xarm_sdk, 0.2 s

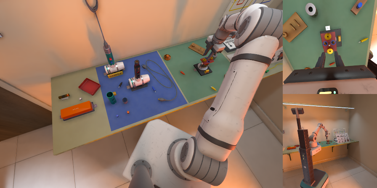R 713 66 136, 0 1 -100, -70 -71 0, 30. Base. Head 28 63. Camera -20 179 739, 40 21 -89, 47 -88 0
arm.set_servo_cartesian([713.0, 65.6, 135.9, -179.9, 0.4, -44.7])
arm.set_gripper_position(228)
base.move(0.0, 0.0, 0.0)
head.move(27.8, 63.0)

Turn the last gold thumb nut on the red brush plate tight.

arm.set_servo_cartesian([712.4, 65.7, 140.8, -179.7, 0.2, -13.0])
base.move(-0.1, 0.0, 0.0)
